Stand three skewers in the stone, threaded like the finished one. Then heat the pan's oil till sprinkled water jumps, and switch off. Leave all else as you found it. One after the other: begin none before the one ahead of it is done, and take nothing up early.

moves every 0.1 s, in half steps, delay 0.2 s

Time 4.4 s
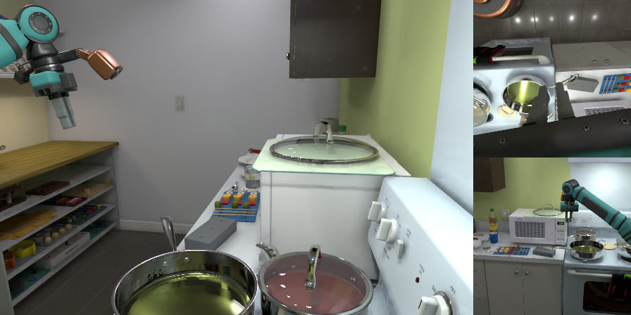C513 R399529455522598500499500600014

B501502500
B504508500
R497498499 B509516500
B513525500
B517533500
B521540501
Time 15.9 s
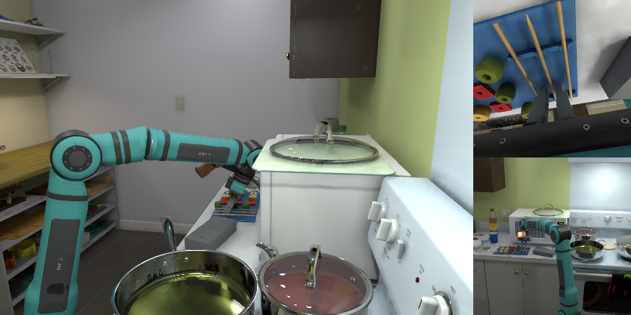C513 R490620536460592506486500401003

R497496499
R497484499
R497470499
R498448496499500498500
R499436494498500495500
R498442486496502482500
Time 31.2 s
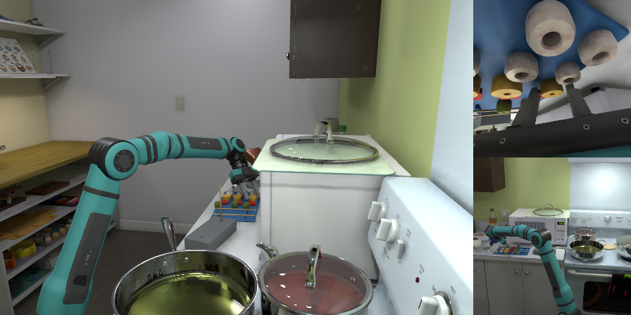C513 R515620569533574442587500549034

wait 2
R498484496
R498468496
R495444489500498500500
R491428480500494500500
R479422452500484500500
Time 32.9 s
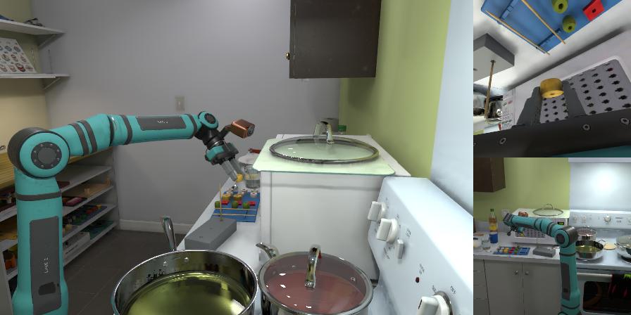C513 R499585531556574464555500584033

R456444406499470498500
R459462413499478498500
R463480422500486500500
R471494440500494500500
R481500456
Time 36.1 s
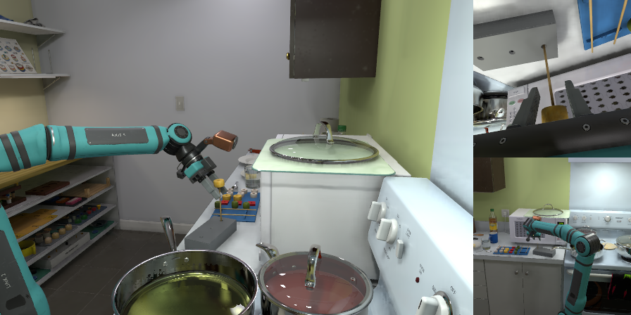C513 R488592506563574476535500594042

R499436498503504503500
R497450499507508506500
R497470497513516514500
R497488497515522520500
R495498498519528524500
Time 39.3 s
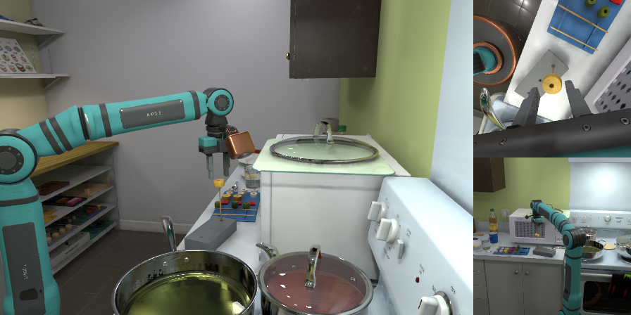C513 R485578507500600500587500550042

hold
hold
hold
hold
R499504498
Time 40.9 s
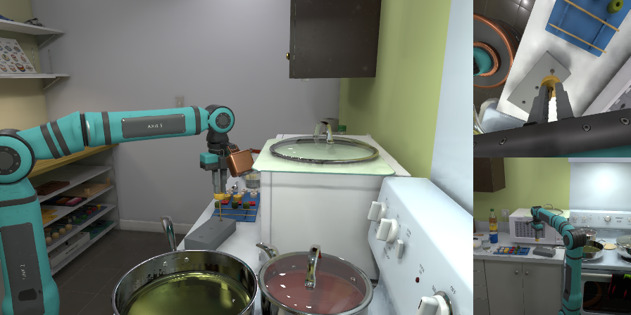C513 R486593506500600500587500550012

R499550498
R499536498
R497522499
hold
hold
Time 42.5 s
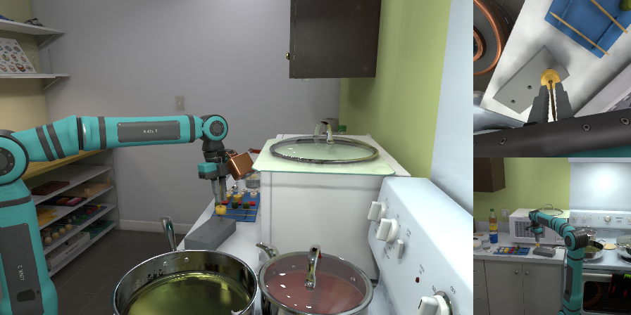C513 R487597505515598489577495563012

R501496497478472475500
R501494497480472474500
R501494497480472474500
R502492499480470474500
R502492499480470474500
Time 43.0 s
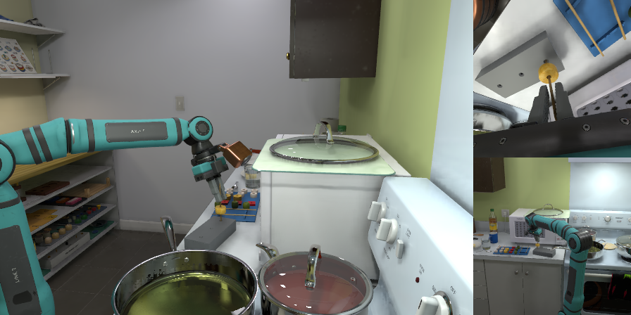C513 R487597505535592480562494579012

R502494499481472476500
R500494500481474478500
R500500500485478480500
R500514500490484487500
R499530498495492493500
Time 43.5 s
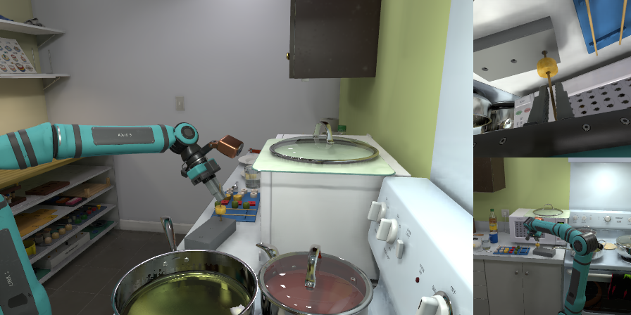C513 R488596505558578476540499592012

R499534498
R497530499
R497522499
R497524499
R498526501500500500500
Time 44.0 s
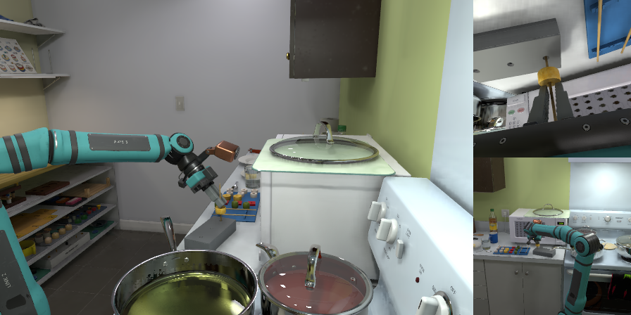C513 R488601505562575477535500594012

R498528501
R498526501
R499526498
hold
R497512499
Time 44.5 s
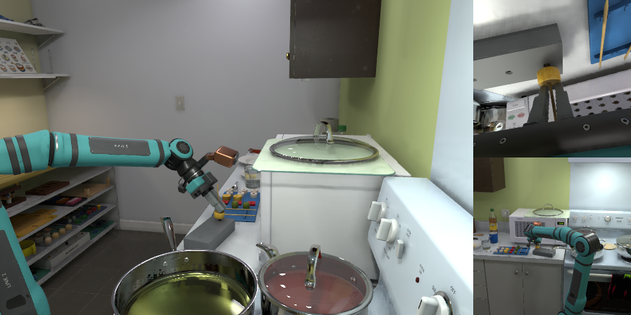C513 R488606505563574477535500594012

hold
hold
R497500499501500502532
hold
hold
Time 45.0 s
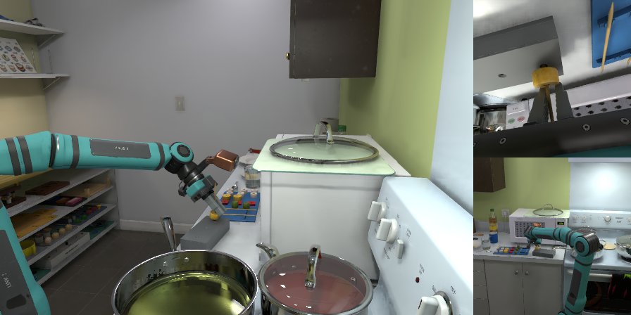C513 R488608505563574476535500594012

hold
hold
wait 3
R496496500
R489496500
R482498504
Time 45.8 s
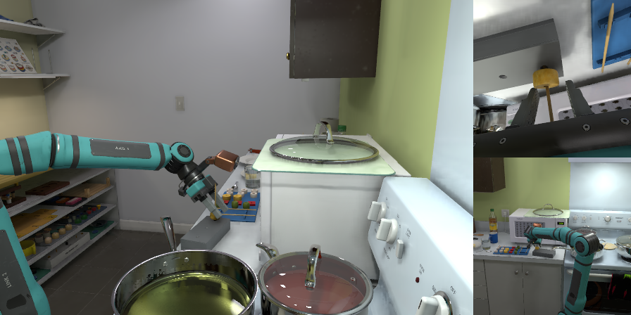C513 R488608505562575477535500594044

R476504504
R474508505
R476508504
R482506504
hold
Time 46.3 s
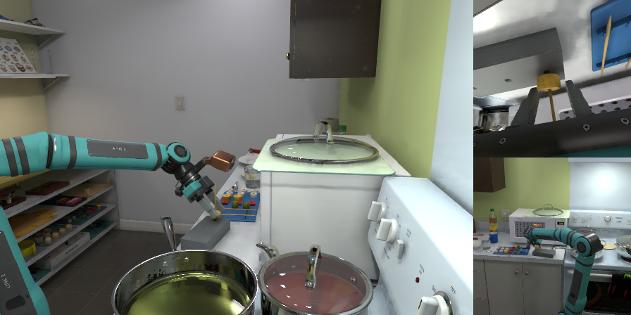C513 R484609506562575477535500594044

R494500501
hold
hold
hold
R499496498500500500485
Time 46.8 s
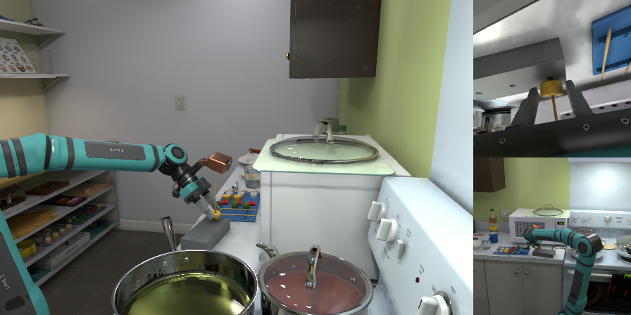C513 R482610507562575477535500594044

hold
hold
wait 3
R498498501499500498495
hold
hold
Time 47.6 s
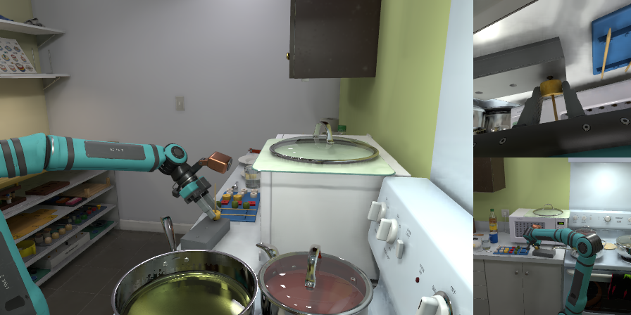C513 R483610506562575477535500594032

R497498499
R497498499501500497500
R497500499499500494500
R497500499497500488500
R497504497493500484500
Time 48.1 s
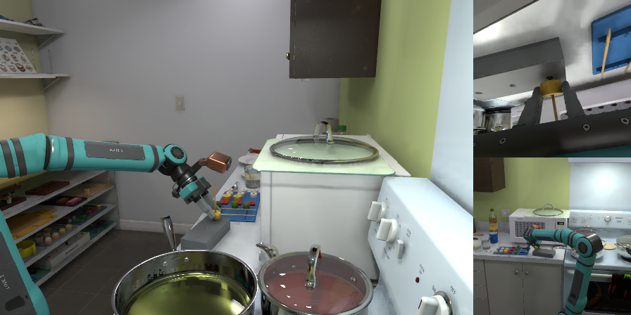C513 R482610507563574476535500594031

R497506497492500482500
R498508496494500485500
R499512498
R499514498
R499514498500500500500
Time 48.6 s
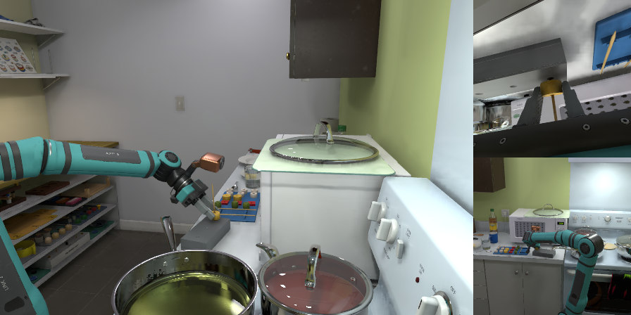C513 R482611506572564473535500594031

hold
hold
hold
R499504498501500502510
R499504498501500502507
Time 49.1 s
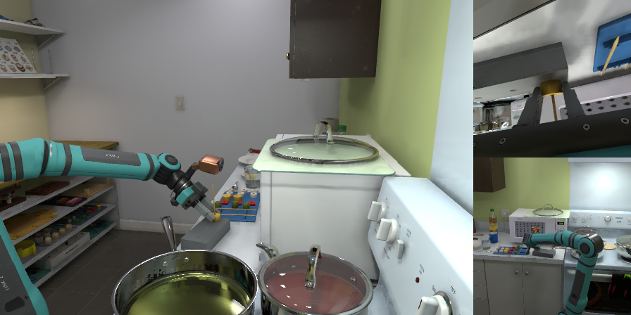C513 R482612506572564473535500594031

hold
hold
R497498499
R492490501
R484480507
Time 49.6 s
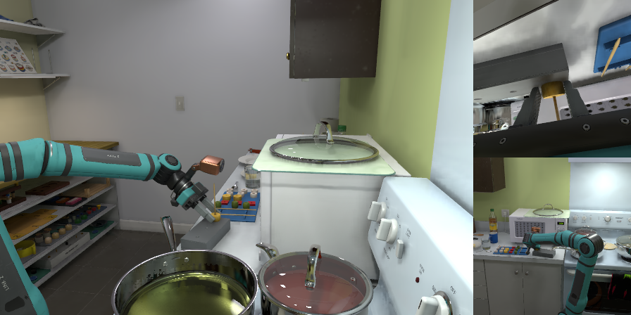C513 R482612506572564473535500594038

R464470527500504500500
R452468550501506502500
R467478583503512503500
R497492606505516507500
R520502624505522507500
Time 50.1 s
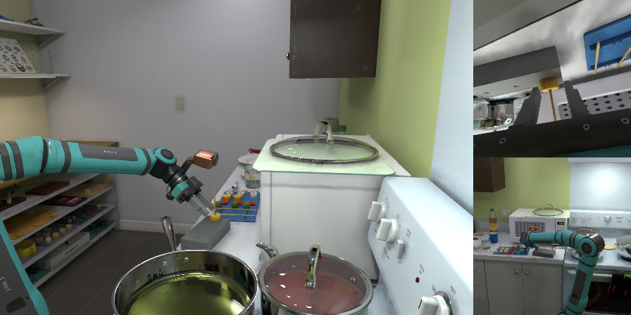C513 R476608512571565472537500593038

R529504629504524509500
R526502628505524507500
R526502627506522508500
R525502625505522507500
R527502624506522508500
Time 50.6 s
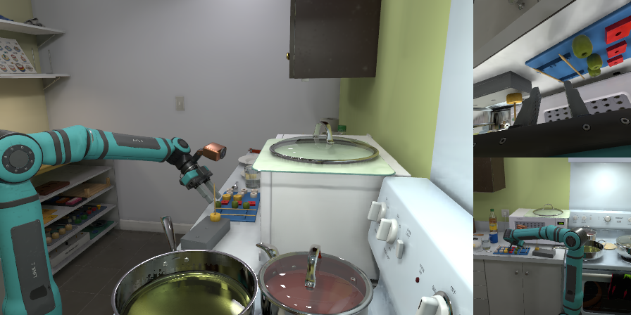C513 R481608542561570463553499584038

R527502624505522507500
R527502624506522508500
R525502625505522507500
R525500625505522507500
R523500617505520507500
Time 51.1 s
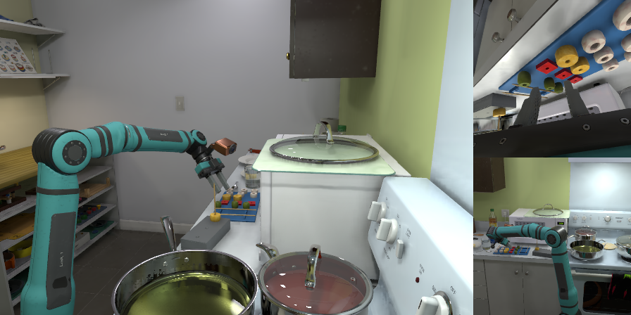C513 R487609571549575456568499574038

R522500604505518507500
R517500578504514505500
R510500552503510503500
R502498525
hold
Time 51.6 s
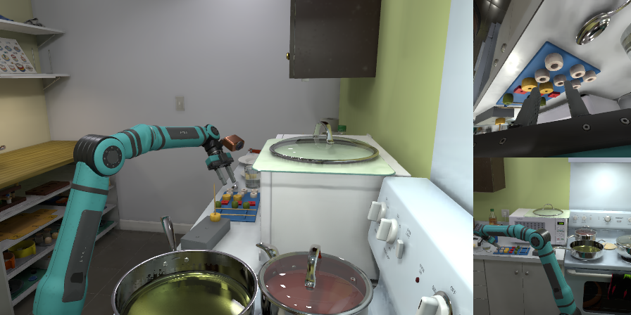C513 R492610593540579452577500564038

hold
hold
hold
R499508498
R499522498
R500536500
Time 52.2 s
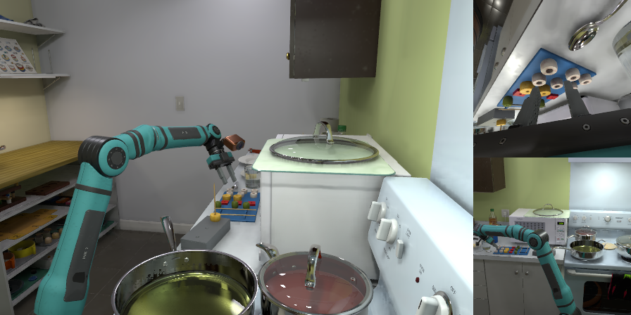C513 R492610594539579453577500564038

R500542500
R499538498
R499528498
R497514497
hold
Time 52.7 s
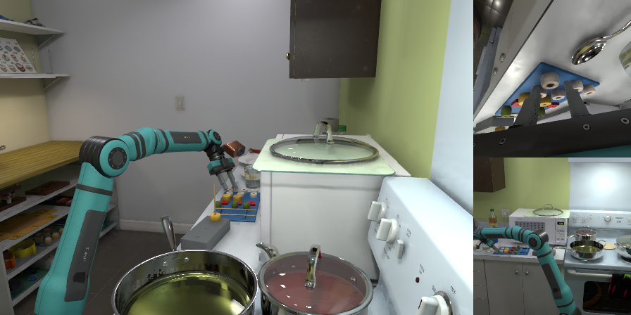C513 R492618594539579453577500564038

hold
hold
R499496498500500500490
hold
hold
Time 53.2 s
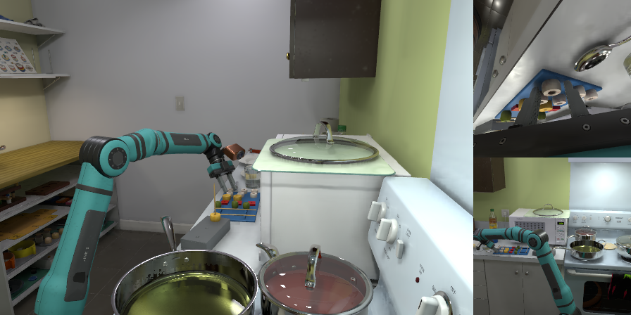C513 R492620594539579453577500564037

R497498499500500500497
hold
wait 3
R499484498
R498468496
R497442488502498499500
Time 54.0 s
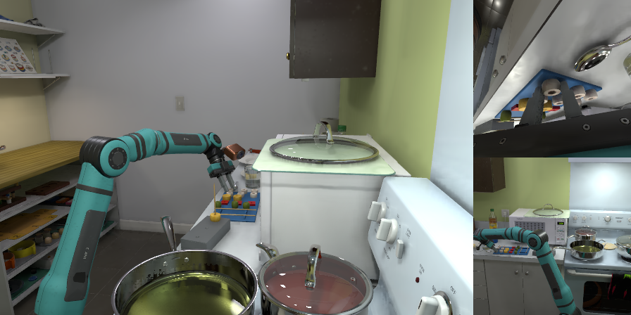C513 R492620594539579452577500564027

R494426472500496500500
R493422440500490500500
R490428408500484500500
R486438386502478499500
R485440378502476499500
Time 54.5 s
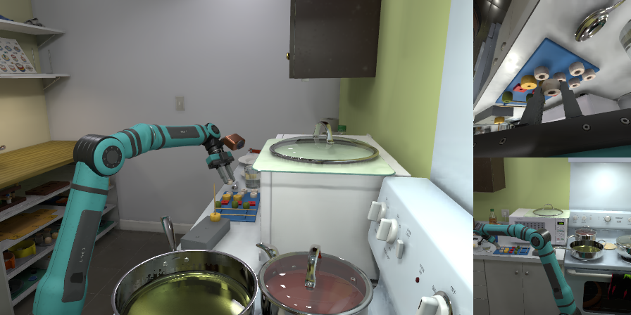C513 R491606586541579454574501568027

R486442379499476498500
R486442379499478498500
R486444379500478500500
R483442378500478500500
R485442378500476500500
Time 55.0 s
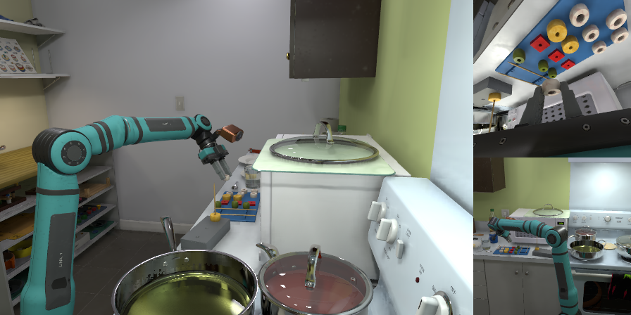C513 R489593559549579463560500580027

R484442380499476498500
R483442378500476500500
R484444380500478500500
R485446382500480500500
R486452386501482497500
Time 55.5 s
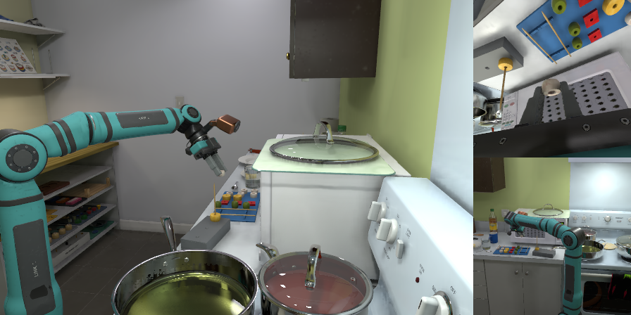C513 R486582534554579472546500589027

R485466397499486498500
R486480410
R490494432500496500500
R493498449
R496500471
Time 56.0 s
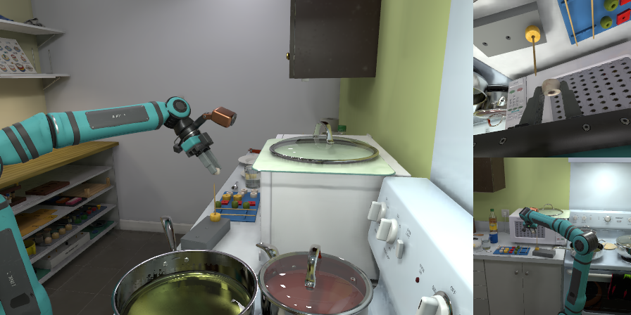C513 R483575510557579478535500594027

R496498486
hold
hold
R498508501
R498518501
R498526501
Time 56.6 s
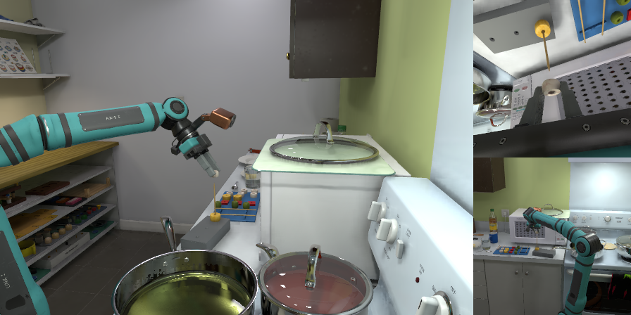C513 R483575506557579479535500594027

R496526502
R496524502
R498524501
R497530499
R497540499
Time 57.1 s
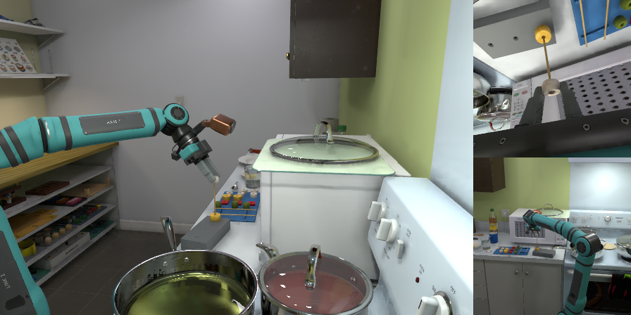C513 R483580507557579479535500594027

R497554499
R497566499
R497574499
R497574499
R497568499
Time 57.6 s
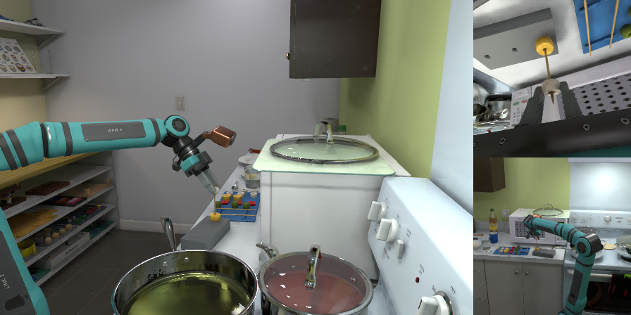C513 R483592507557579479535500594027

R497558499
R497542499
R497528499
R497514499
hold
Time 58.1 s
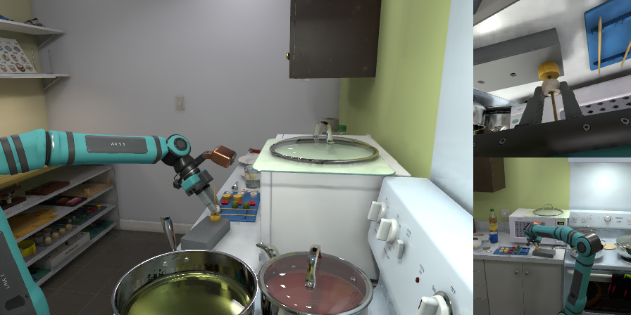C513 R483606507558579479535500594027

hold
hold
R497498499500500500509
hold
hold
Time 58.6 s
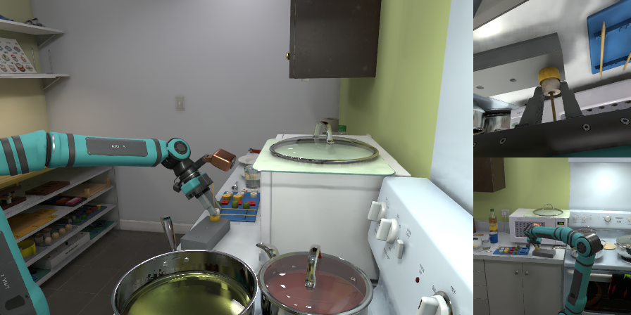C513 R483607507558579479535500594028

hold
R498496501
R494488501
R487478506
R466470517500504500500
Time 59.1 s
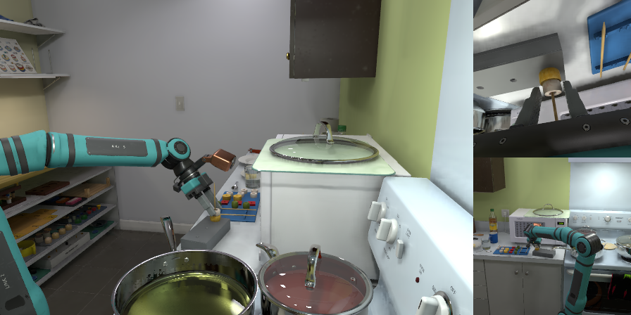C513 R483607507558579479535500594036

R456470533500510500500
R475482546501522502500
R510496552503534501500
R540508555503540503500
R547510556503542503500
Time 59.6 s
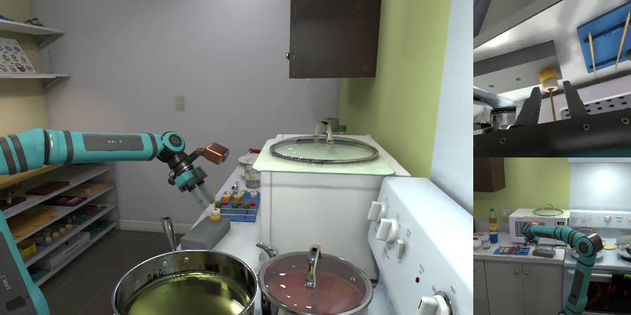C513 R477602513556579474543499590036

R544506555503542503500
R544506555503542501500
R544508555503542501500
R544508555503542503500
R544508555503544503500
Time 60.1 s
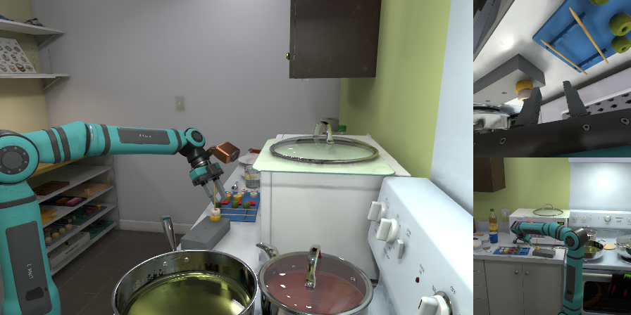C513 R486604524545581462567498574036

R544508555503544503500
R544508555501542502500
R542508556503542503500
R542506556503542503500
R542508556503542503500
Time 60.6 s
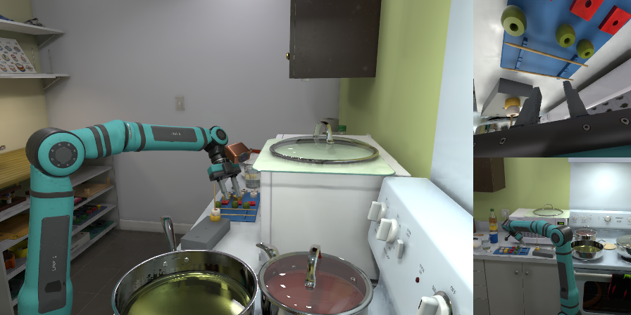C513 R498607538527583450589498545036

R543508557503542501500
R543508557503542501500
R539506553503538503500
R534504546503534503500
R524504535501526502500
